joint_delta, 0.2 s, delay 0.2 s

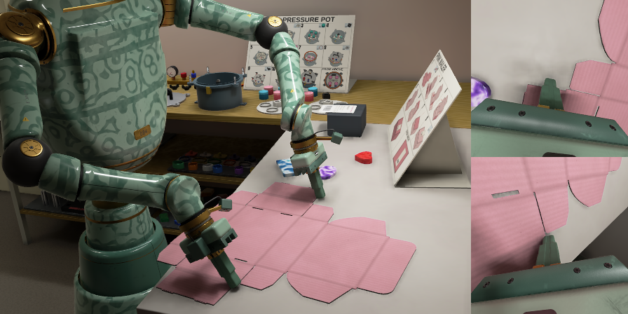R joints 52 37 -81 84 40 -60 -10, 552 -212 796, 55 2 -83, 83 6 55, 0. L joints 77 32 -114 79 75 -54 84, 533 216 794, 29 0 -96, 7 -100 2, 0. Torso joints 383. Base. Camera 1154 -1006 1480, -54 75 -38, 83 55 -8

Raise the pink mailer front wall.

R492504493527503477527501 L498516493519501495497501 B500500500
